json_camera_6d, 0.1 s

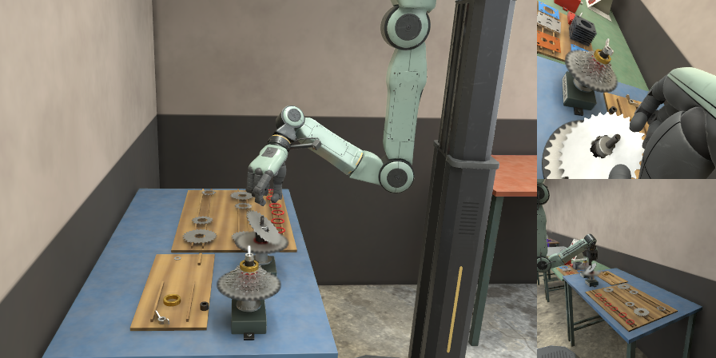R -4 70 1385, -11 98 15, -48 8 -88, 27, tips 23 25 129, 22 89 130, 8 53 88, -14 49 79. Base. Camera 678, 2 -95 -30
{"arm": {"position": [-0.004, 0.070, 1.385], "rotation": [0.873, 0.163, -0.460, -0.476, 0.081, -0.876], "gripper": 0.027, "thumb": [0.023, 0.025, 0.129], "index": [0.022, 0.089, 0.130], "middle": [0.008, 0.053, 0.088], "ring": [-0.014, 0.049, 0.079]}, "base": [0.000, 0.000, 0.000]}

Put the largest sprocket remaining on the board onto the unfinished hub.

{"arm": {"position": [-0.007, 0.066, 1.378], "rotation": [0.822, 0.181, -0.540, -0.567, 0.171, -0.806], "gripper": 0.027, "thumb": [0.023, 0.025, 0.129], "index": [0.022, 0.089, 0.130], "middle": [0.008, 0.053, 0.088], "ring": [-0.014, 0.049, 0.079]}, "base": [0.000, 0.000, 0.000]}
